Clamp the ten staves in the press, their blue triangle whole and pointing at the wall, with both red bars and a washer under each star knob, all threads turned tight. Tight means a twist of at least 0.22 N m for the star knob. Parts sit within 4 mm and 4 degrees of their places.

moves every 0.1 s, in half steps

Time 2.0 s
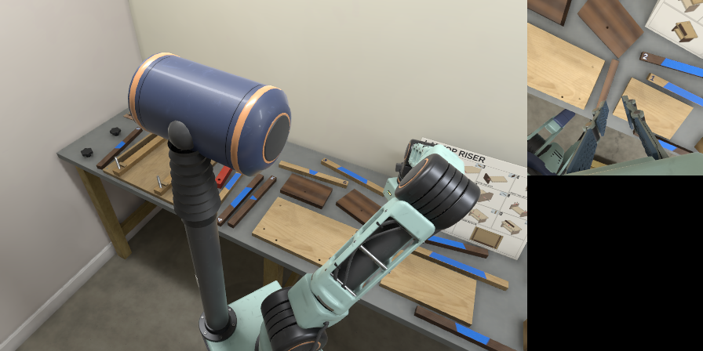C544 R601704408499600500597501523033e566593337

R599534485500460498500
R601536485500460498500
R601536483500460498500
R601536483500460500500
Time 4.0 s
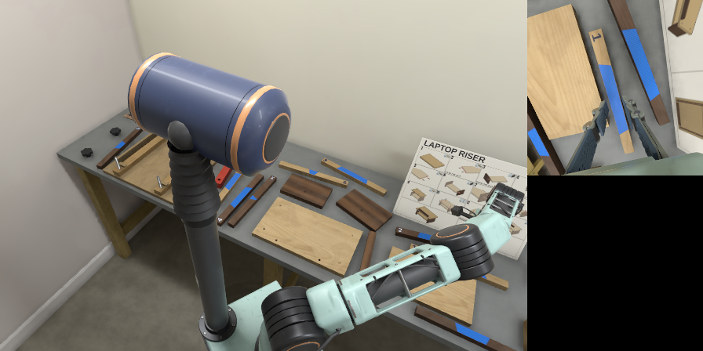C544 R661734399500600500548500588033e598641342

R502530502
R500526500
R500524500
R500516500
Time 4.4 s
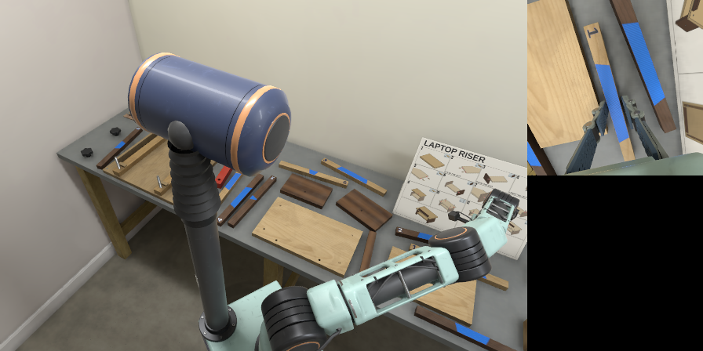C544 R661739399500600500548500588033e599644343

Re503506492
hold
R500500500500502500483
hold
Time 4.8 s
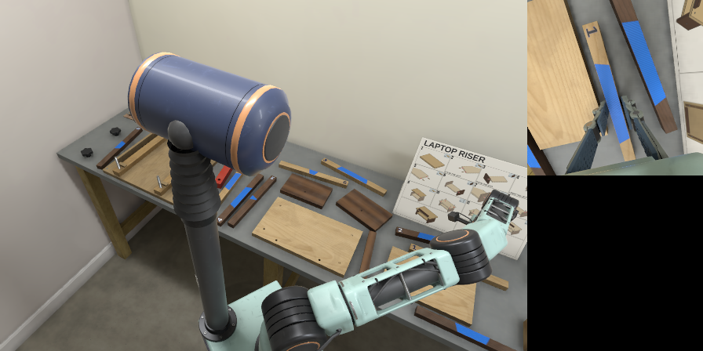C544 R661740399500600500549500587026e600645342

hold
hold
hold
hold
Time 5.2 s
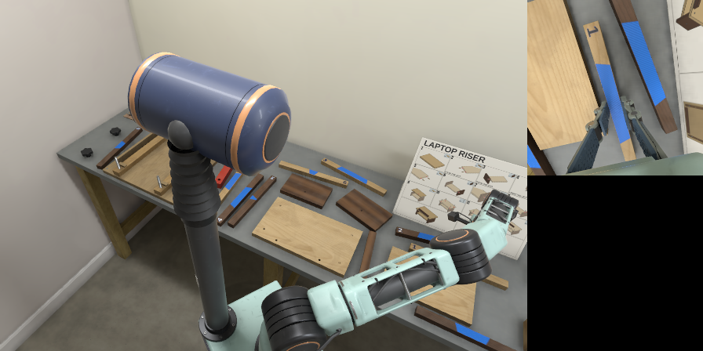C544 R661740399500600500549500587025e600645342

R500470500
R496440500
R475424506
R449428514
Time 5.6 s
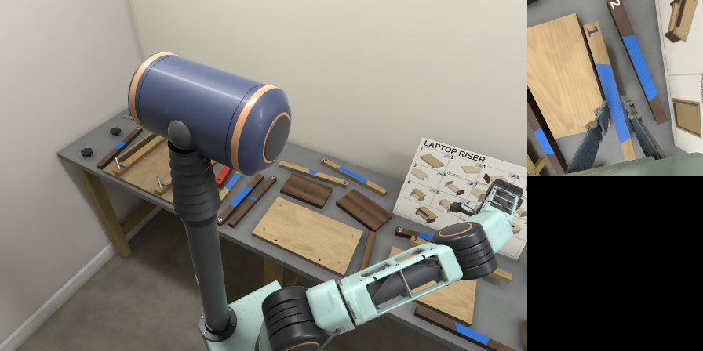C544 R659729400500600500549500587025e598638341

R422450520500500500500
R406478523
R396492527
R398492529
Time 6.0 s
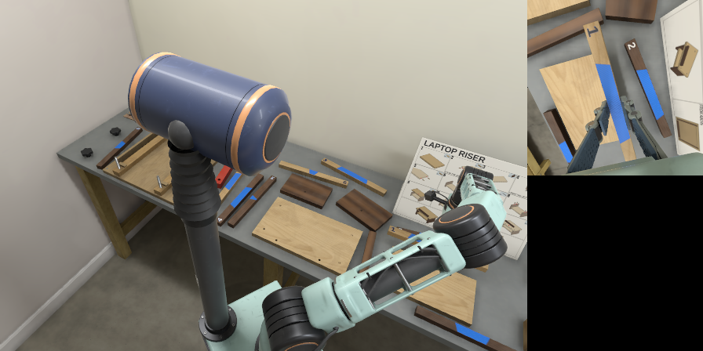C544 R640722405501600500549500587025e592622337

R398492529
R398492529e474462502
R394492528
R396492527
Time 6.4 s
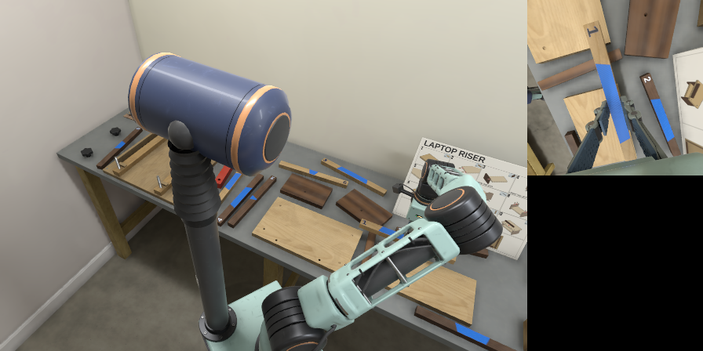C544 R614721411501600500549500587025e585612338

R398492527
R396494529
R398492527
R398492529
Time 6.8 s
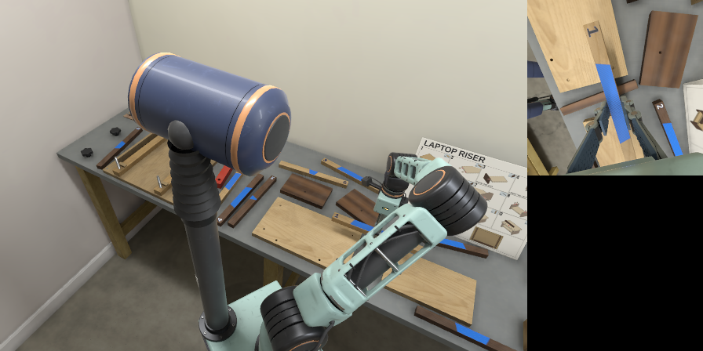C544 R592719417500600500549500587025e577605343

R398492529
R398492529
R398492527
R398492527
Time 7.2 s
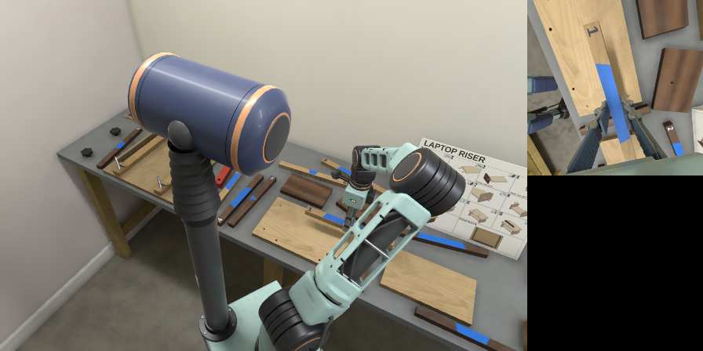C544 R569718423500600500549500587025e569600349

R396492529e468490530
R398494529e470494530
R398494527e465494534
R396492529e463494535
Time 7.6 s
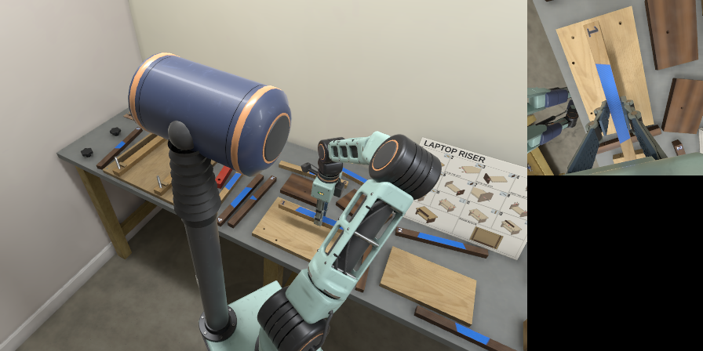C544 R546716429500600500549500587025e561598356

R396492529502500500500e463498537
R398492529
R398492527
R398492527
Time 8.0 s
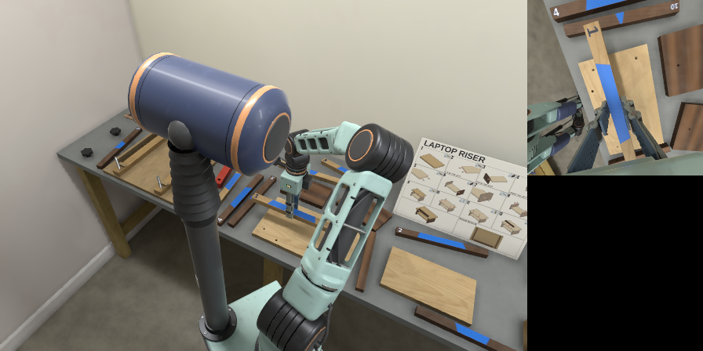C544 R526715434501600500549500587025e552598365

R400494527
R398494527
R396492529
R396492529
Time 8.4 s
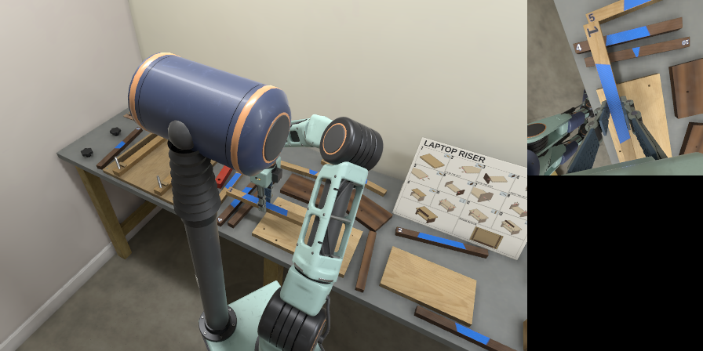C544 R501713441501600500549500587025e542600374

R398494529
R398492529
R398492527
R396492527
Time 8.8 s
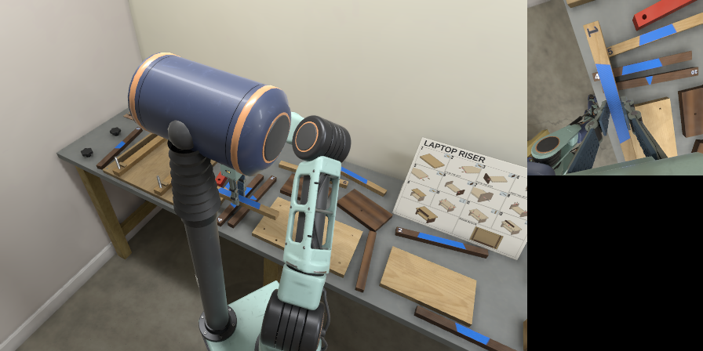C544 R478712447501600500549500587025e530605384

R398494527
R400494529
R400492529
R396492529e430546531
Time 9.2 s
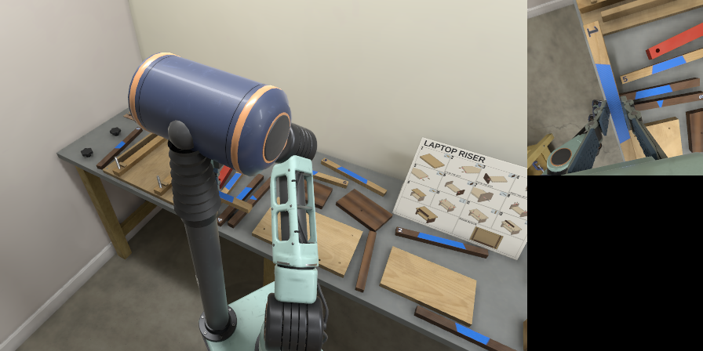C544 R458710452500600499549500587025e515613391

R396494527
R396494527
R396492529
R400492529502502500500
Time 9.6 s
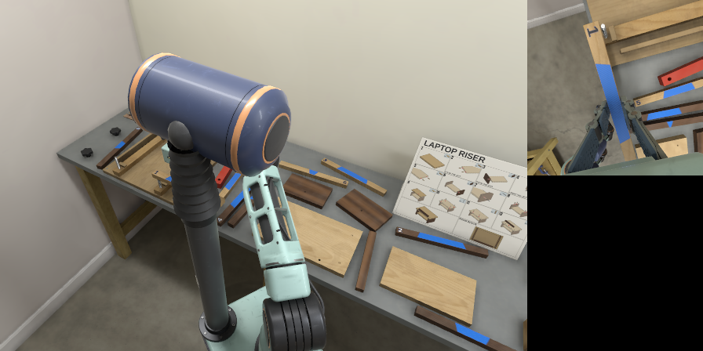C544 R435709458500600499549501587025e495626396

R418494524
R437494517
R469496510
R492498505
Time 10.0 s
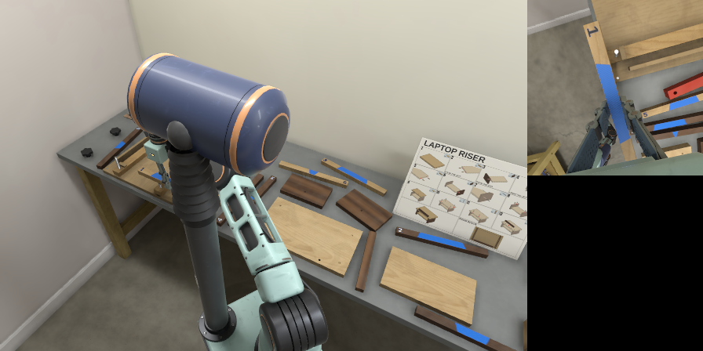C544 R421708461501600500550500587025e479637395

hold
hold
hold
B500503504
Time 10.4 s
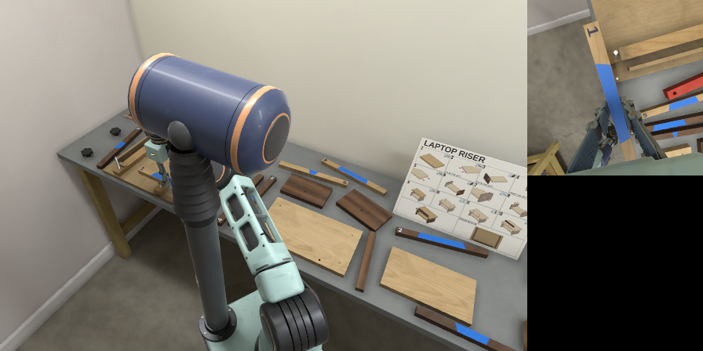C544 R421708462500600500550500587025e479637395

B500507510
B500512517
B501517523
B501522530
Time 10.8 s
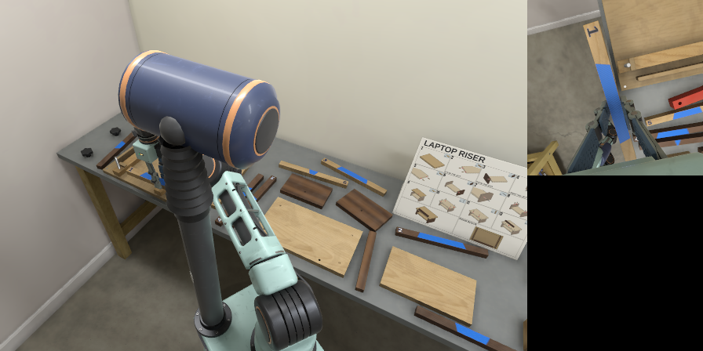C544 R410708461500600500545500590025e473637398

B500526536
B500530541
B500532544
B500534547
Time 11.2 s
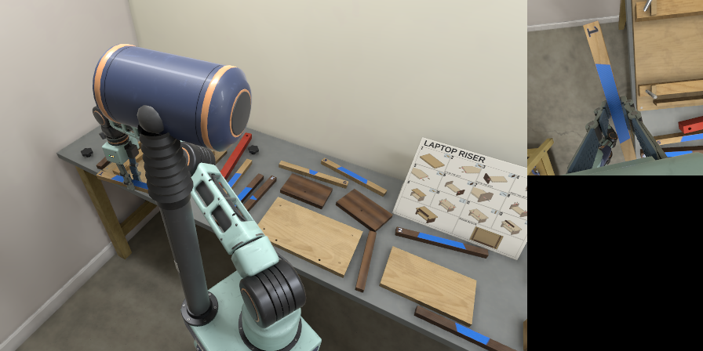C544 R385708459500600500533500594025e457637404

B500535549
B500536551
B499537551
B499537550
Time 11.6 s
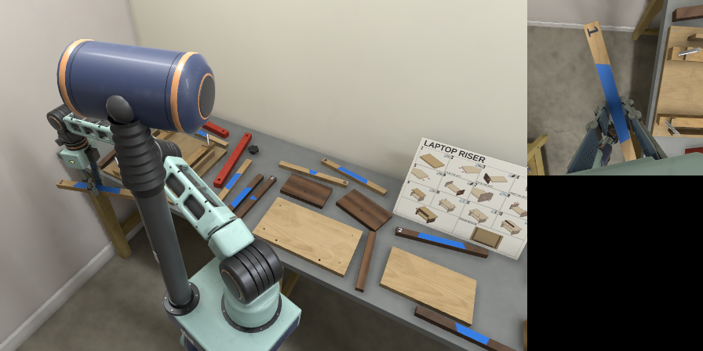C544 R356708452500600500518500598025e435637409

B500534547
B500532546
B500529541
B500527537
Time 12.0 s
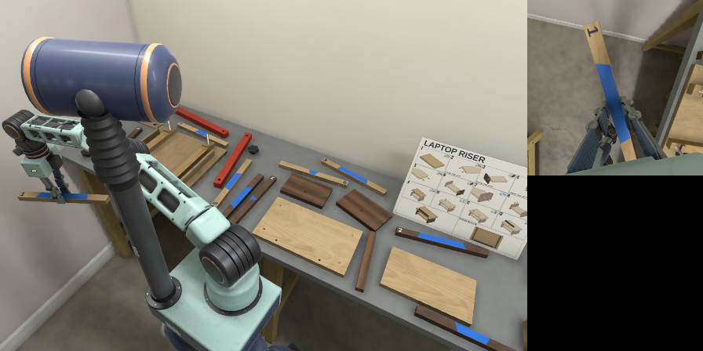C544 R332708442500600500505500600025e415637410

B500523531
B500518526
B501513519
B501508512
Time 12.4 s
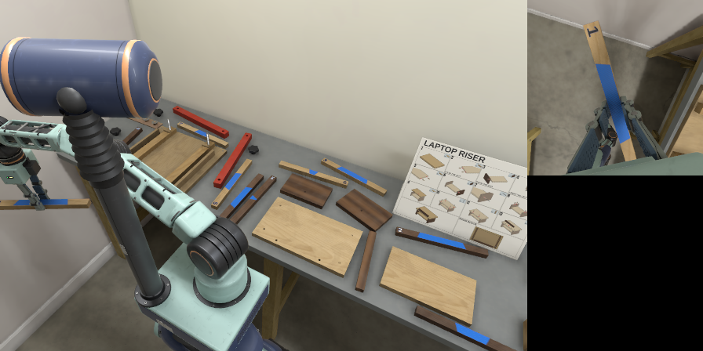C544 R320708436500600500497500600025e404638409

B500504505
hold
hold
hold
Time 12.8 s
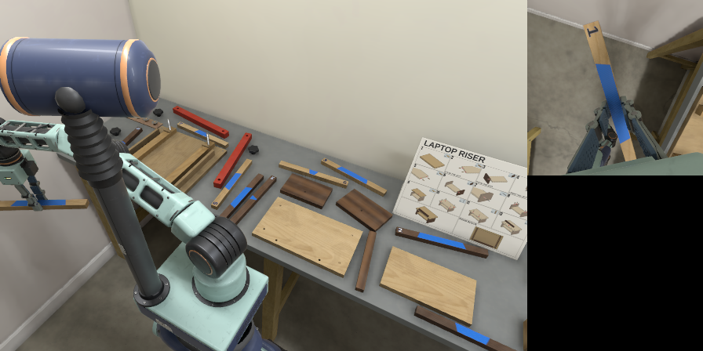C544 R319708436500600500497500600025e403637409

hold
hold
R521498520500504500500
R543498543500510500500
R562496563500514500500
